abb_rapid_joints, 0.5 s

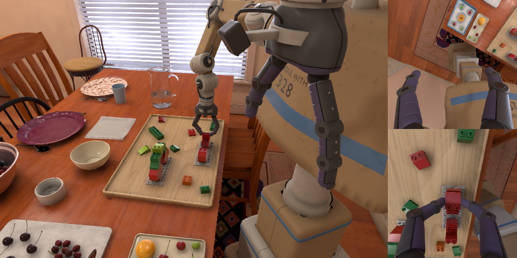R joints 59 94 -115 122 -37 -25 -46, 116 -479 73, 0 -1 -100, -87 49 0, 25, tips 0 -20 145, 0 22 146. L joints 167 15 -127 113 -47 62 -82, 280 162 513, 0 0 -100, 0 -100 0, 126, tips 0 75 146, 0 -74 147. Torso joints 575. Base. Camera 468 371 695, -28 -79 -55, -94 34 -1
T_ROB_R: MoveAbsJ [58.6,93.9,-115.5,121.8,-36.8,-24.9,-45.7], vmax, fine, tool0;
T_ROB_R: g_MoveTo 24.7;
T_ROB_R: Set_thumb [0.0,-19.8,145.0];
T_ROB_R: Set_index [0.0,21.5,145.7];
T_ROB_L: MoveAbsJ [167.1,15.2,-127.3,113.5,-47.0,62.4,-81.9], vmax, fine, tool0;
T_ROB_L: g_MoveTo 126.1;
T_ROB_L: Set_thumb [0.0,74.6,146.0];
T_ROB_L: Set_index [0.0,-74.0,146.6];
Set_torso [575.5];
Set_base [0.0,0.0,0.0];

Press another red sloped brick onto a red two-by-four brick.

T_ROB_R: MoveAbsJ [58.4,93.8,-115.5,121.6,-36.5,-24.9,-45.9], vmax, fine, tool0;
T_ROB_R: g_MoveTo 10.1;
T_ROB_R: Set_thumb [0.0,5.5,133.0];
T_ROB_R: Set_index [0.0,-17.3,125.9];
Set_base [0.1,0.0,0.0];
